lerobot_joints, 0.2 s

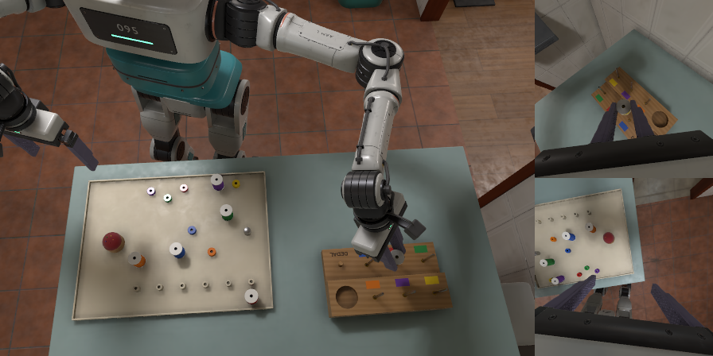R joints 111 22 -85 91 -70 102 -108, 435 -68 243, 0 0 -100, 0 -100 0, 128. L joints 116 80 -108 83 65 -90 -107, 454 672 171, 15 47 -87, 95 -30 0, 31. Torso joints 392. Base. Camera 691 455 1030, -37 -10 -92, -25 97 0
{"right_j1.pos": 110.7, "right_j2.pos": 22.1, "right_j3.pos": -85.0, "right_j4.pos": 90.7, "right_j5.pos": -70.3, "right_j6.pos": 102.0, "right_j7.pos": -108.3, "right_grip.pos": 100, "left_j1.pos": 115.6, "left_j2.pos": 79.8, "left_j3.pos": -107.7, "left_j4.pos": 82.6, "left_j5.pos": 65.0, "left_j6.pos": -89.8, "left_j7.pos": -107.0, "left_grip.pos": 24, "t1.pos": 392.2, "forward.pos": 0.0, "left.pos": 0.0, "turn_left.pos": 0.0}

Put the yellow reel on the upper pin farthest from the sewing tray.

{"right_j1.pos": 110.6, "right_j2.pos": 22.0, "right_j3.pos": -85.0, "right_j4.pos": 90.7, "right_j5.pos": -70.3, "right_j6.pos": 102.1, "right_j7.pos": -108.4, "right_grip.pos": 100, "left_j1.pos": 119.4, "left_j2.pos": 77.4, "left_j3.pos": -111.8, "left_j4.pos": 70.7, "left_j5.pos": 67.2, "left_j6.pos": -83.7, "left_j7.pos": -119.0, "left_grip.pos": 21, "t1.pos": 392.5, "forward.pos": 0.0, "left.pos": 0.0, "turn_left.pos": 0.0}
